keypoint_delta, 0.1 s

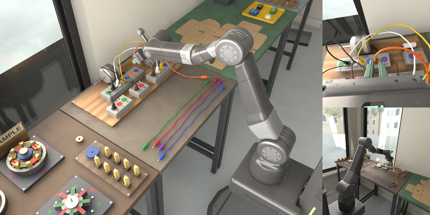R -146 875 1197, -55 73 41, 62 3 78, 11. Base. Camera 1839, -2 71 71, 100 3 0

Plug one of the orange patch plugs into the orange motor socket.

R492539505504497511489496495 B500500500
